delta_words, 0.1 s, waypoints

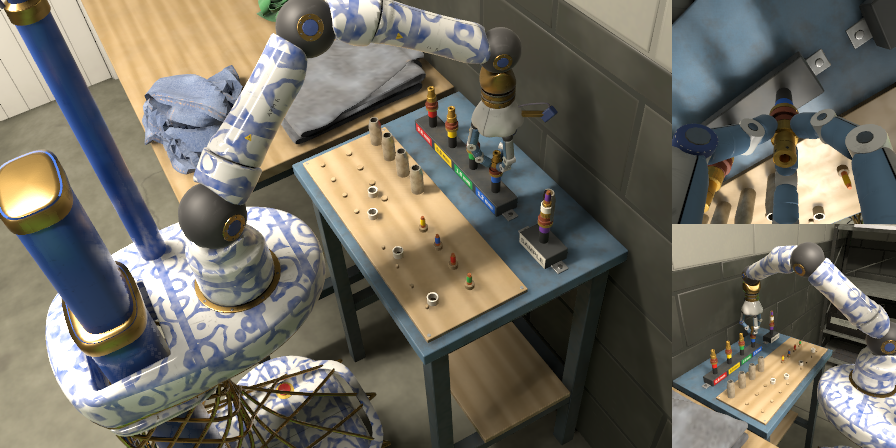R 165 998 1024, 0 100 -1, -65 -1 -76, 13, tips 0 -14 145, 13 7 145, -12 9 145. Base. Camera 1101, -11 74 67, 99 14 0

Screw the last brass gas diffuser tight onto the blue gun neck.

R right 0 cw 5 open 3t500523485i469485476m528479476 B500500500
